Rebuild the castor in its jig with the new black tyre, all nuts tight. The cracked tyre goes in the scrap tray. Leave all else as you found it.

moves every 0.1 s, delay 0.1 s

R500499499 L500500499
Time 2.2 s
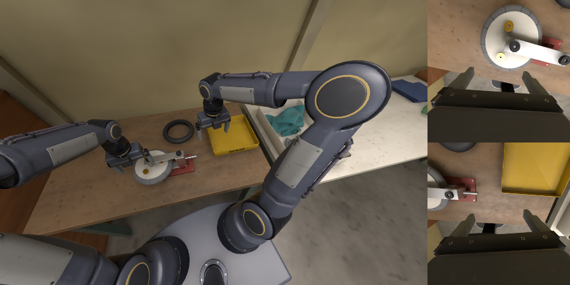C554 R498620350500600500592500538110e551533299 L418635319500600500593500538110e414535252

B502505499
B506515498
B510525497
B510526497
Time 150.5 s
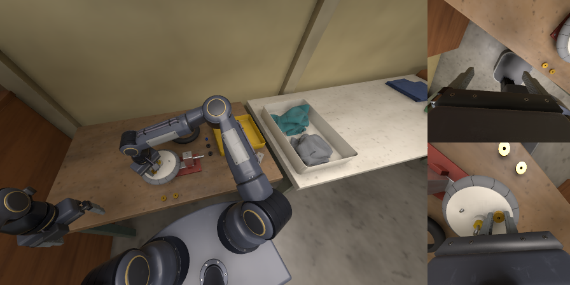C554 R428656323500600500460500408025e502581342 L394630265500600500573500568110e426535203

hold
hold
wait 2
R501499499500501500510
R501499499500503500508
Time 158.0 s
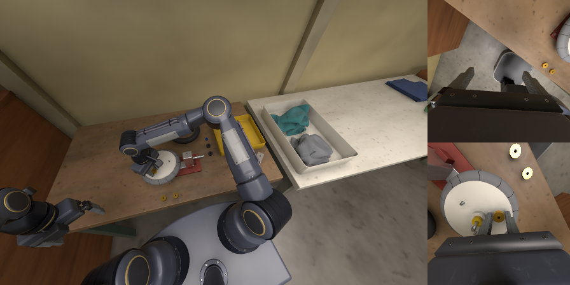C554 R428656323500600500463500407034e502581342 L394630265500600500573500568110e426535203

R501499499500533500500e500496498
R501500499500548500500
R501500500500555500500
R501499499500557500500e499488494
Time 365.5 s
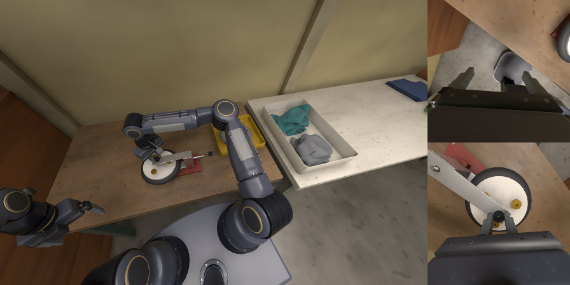C554 R431647335500600500434500425024e509588348 L394630264500600500573500568110e426535203

R502500499500558500500
R501501499500558500500e500492497
R501501499500558500500
R501501499500558500500e500492497
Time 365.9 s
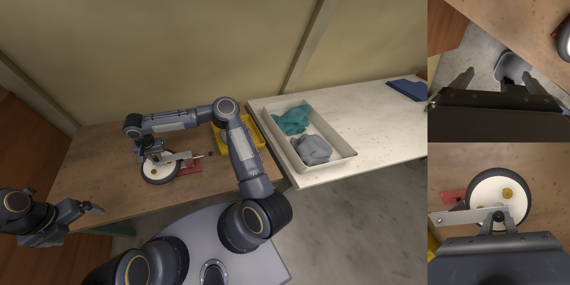C554 R431647334500600500401500488024e509585347 L394630264500600500573500568110e426535203

R501501499500556500500
R501501499500557500500e500491496
R501502499500559500500
R501502500500558500500e500491496
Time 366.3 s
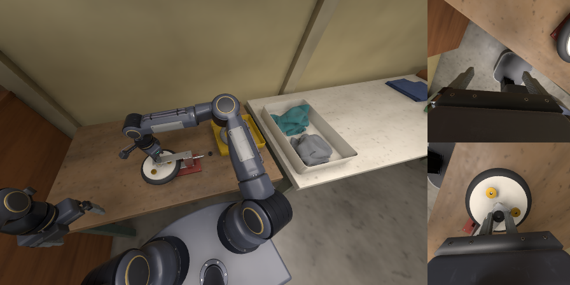C554 R431647335500600500432500573024e508579344 L394630264500600500573500568110e426535203

R501502500500558500500
R501502500500558500500e499491495
R501502499500557500500
R501502500500558500500
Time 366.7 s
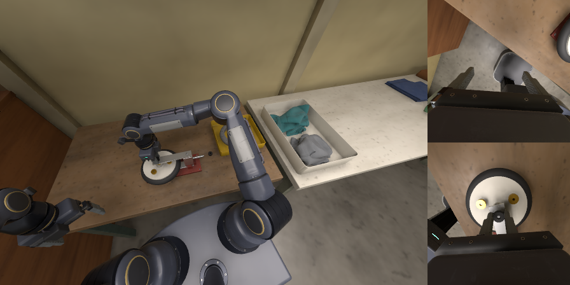C554 R431647335500600500509500600024e508575342 L394630265500600500573500568110e426535203

R501502500500558500500e499490494
R501502500500557500500
R501502500500557501500
R501502500500559501500e498489492
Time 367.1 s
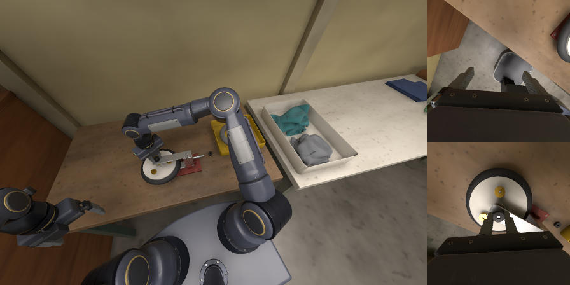C554 R431647335500600500579500561024e507569339 L394630265500600500573500568110e426535203

R501502500500559500500
R501502500500559500500
R502502499500559500500e497489491
R502502499500560501500
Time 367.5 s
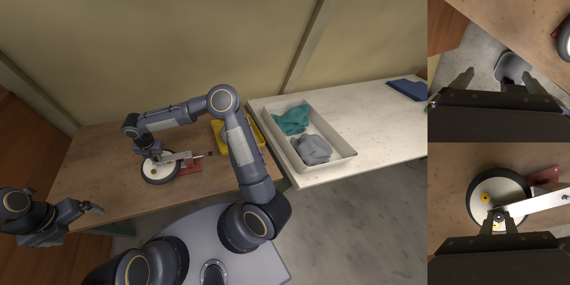C554 R431647335500600500598500482025e506564335 L394630265500600500573500568110e426535203

R501501500500556500500
R502501500500535500500e497495494
R501501499500515500500
hold
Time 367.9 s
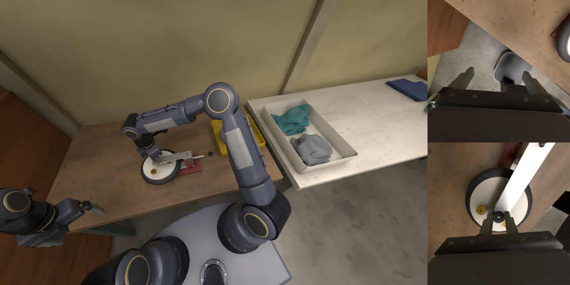C554 R431647335500600500570500428025e505562332 L394630265500600500573500568110e426535203

hold
hold
R501500500500501500511
hold
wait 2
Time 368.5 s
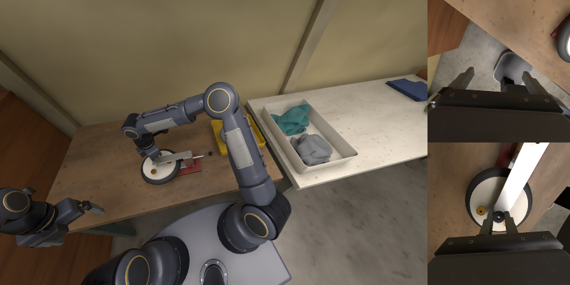C554 R431647335500600500569500427026e505562332 L394630265500600500573500568110e426535203

R501500499
hold
R502494499
R502483499
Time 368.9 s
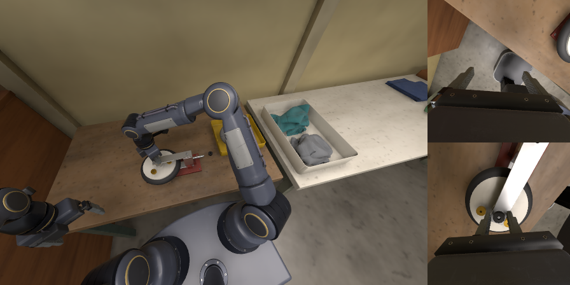C554 R431647335500600500568500427036e505562332 L394630265500600500573500568110e426535203

R505476501500496500500
R513476504500488500500
R526482510500474500500
R541491516500459500500e541497513
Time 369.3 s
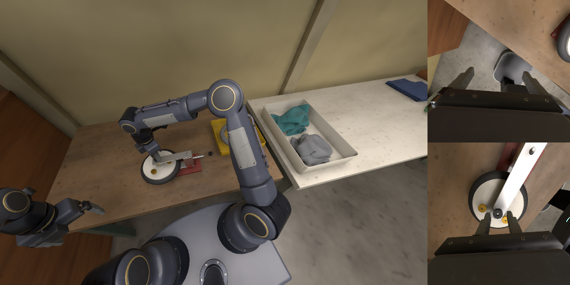C554 R433639335500600500574500433036e509558331 L394630265500600500573500568110e426535203

R551497520500448501500e550500516
R554501521500444500500e552502514
R554504521500443500500e550505510
R555508521500442499500e551507508
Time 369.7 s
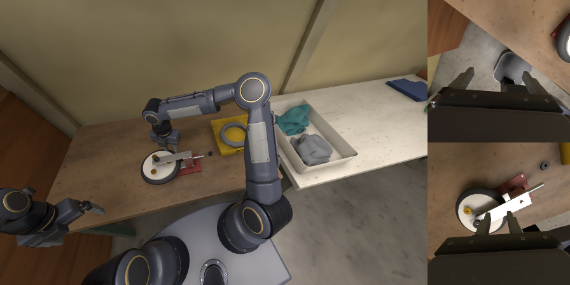C554 R455638344500600500600500505036e533558337 L394630265500600500573500568110e426535203

R554511520500444500500e549510506
R554515521500443500500e548512504
R552523520500445499500e544517504
R549532519501448499500e540521504
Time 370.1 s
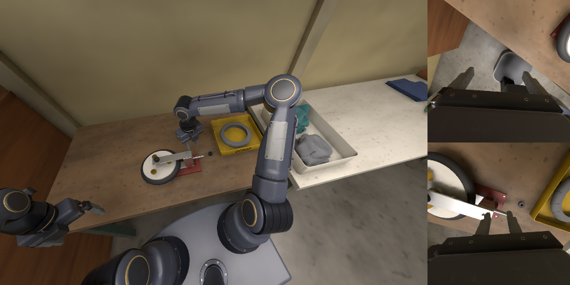C554 R475642352499600500571501570036e549561338 L394630265500600500573500568110e425535203

R541542516500456500500e532526507
R529547511500469500500e520528510
R516542506500482500500
R507530501
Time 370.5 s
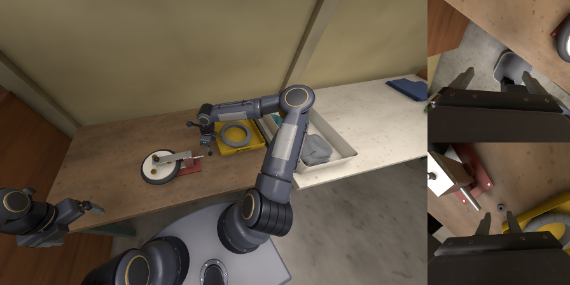C554 R493661359499600500513501599036e563574342 L394630265500600500573500568110e425535203

R501515499
hold
hold
hold
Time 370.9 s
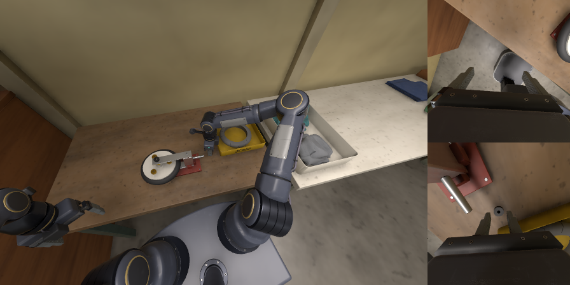C554 R494667360500600500510501599036e563576343 L394630264500600500573500568110e425535203

hold
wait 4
R500505500
R500511499501499500500
R500513499
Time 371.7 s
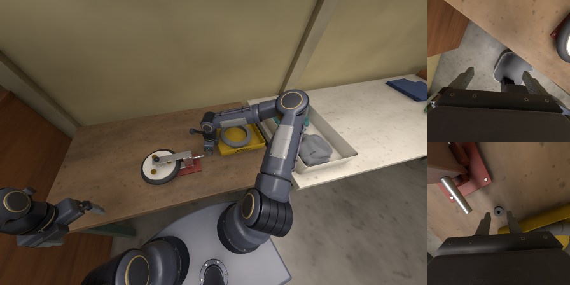C554 R493668360500600500511500599036e563576344 L394630265500600500573500568110e425535203

R500512499
R500510500
R500507499
hold
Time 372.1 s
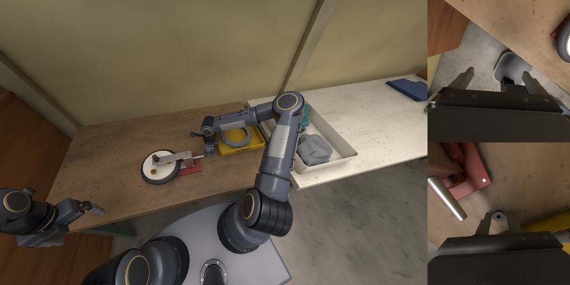C554 R493674360500600500510500600036e562579345 L394630264500600500573500568110e425535203

hold
hold
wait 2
R500499500500500500464
hold
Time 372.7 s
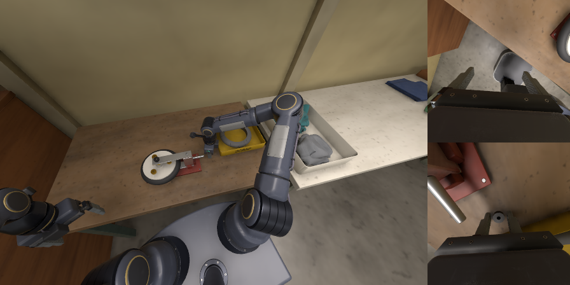C554 R493674360500600500510500600036e561579346 L394630264500600500573500568110e425535203

hold
R501500499
hold
hold
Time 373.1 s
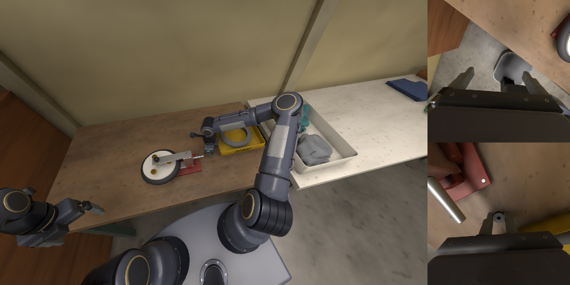C554 R493674360500600500510500600025e562579346 L394630265500600500573500568110e425535203

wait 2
R500497499
R500493499e502499499
R499481498500497500500e503494496
R497466497500491500500e503485492
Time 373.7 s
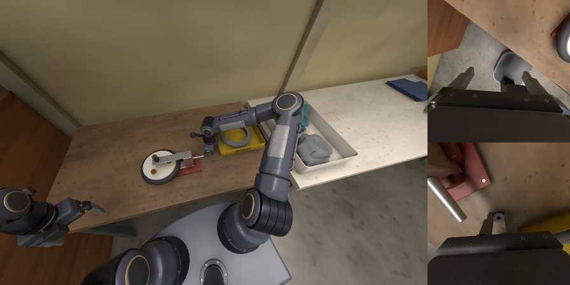C554 R493672360500600500509500600024e562578345 L394630264500600500573500568110e425535203

R492455495500478500500e501482491
R487452491500462500500e498485493
R483455488500450499500e495492497
R482463488500447499500e492498501
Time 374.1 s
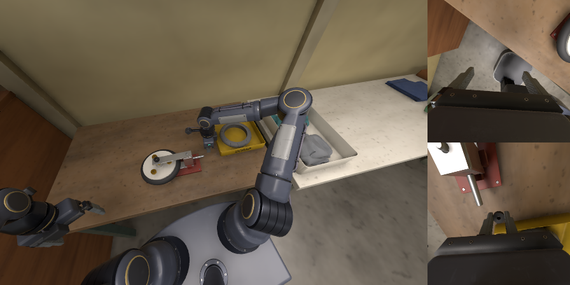C554 R490657358500600500478500597024e563573342 L394630265500600500573500568110e425535203

R482471488500446500500e491502504
R482476488500446500500e489504506
R482478488500446500500e487507508
R481479488500445500500e485508508
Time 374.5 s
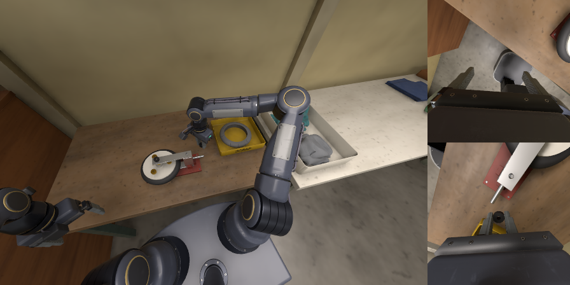C554 R481642352500600500411500545024e558573344 L394630265500600500573500568110e425535203

R481481488500445500500e484508508
R481483488500445500500e482508508
R482485487500445500500e482509508
R482486487500445500500e480510508
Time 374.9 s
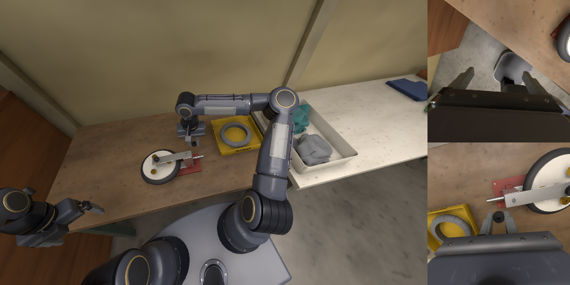C554 R474635348500600500403500477024e552576346 L394630264500600500573500568110e426535203

R484491489500450500500e481511508
R486499490500456500500e483511507
R490506493500468500500e488512506
R495511496500484500500
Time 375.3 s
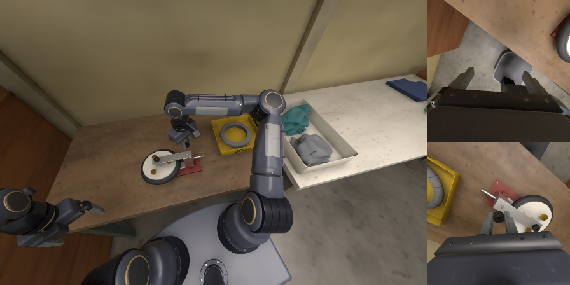C554 R466632343500600500448500414024e543581350 L394630265500600500573500568110e426535203

R499510498
R501505499
hold
hold
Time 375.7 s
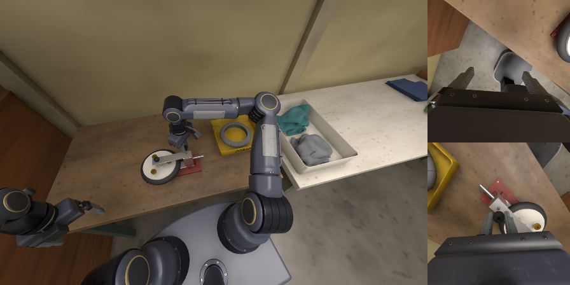C554 R466635343500600500455500411024e543583351 L394630264500600500573500568110e426535203

hold
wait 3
R500505499
R500512500
R501516500
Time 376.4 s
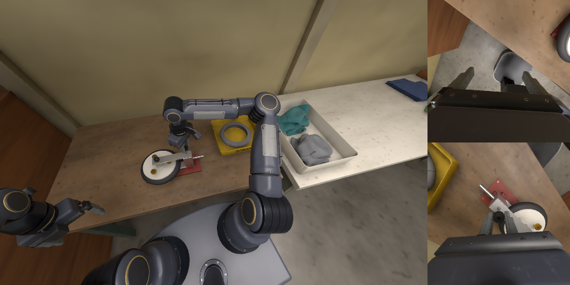C554 R466637343500600500455500411024e543583351 L394630265500600500573500568110e426535203

R501516499
R501513499
R500510499
R501508499
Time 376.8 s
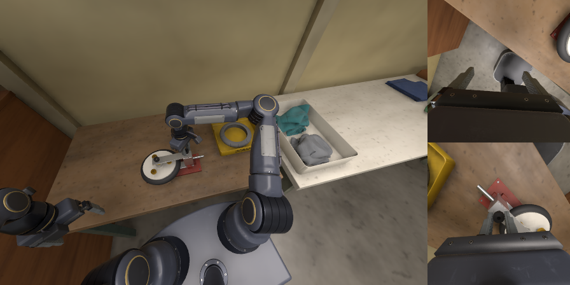C554 R466644343500600500455500411024e543586352 L394630264500600500573500568110e426535203

R501507499e500507502
R501505500
R500503500
hold
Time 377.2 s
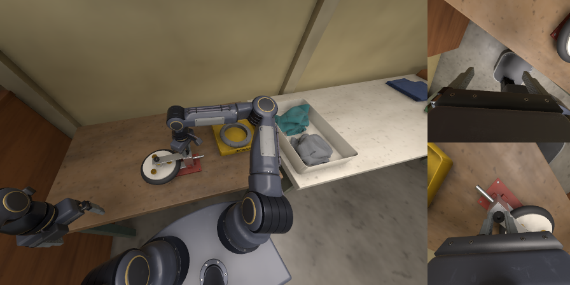C554 R466646343500600500455500411024e543588352 L394630264500600500573500568110e426535203

hold
hold
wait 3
R501501499501502500500
R501501499501508500500
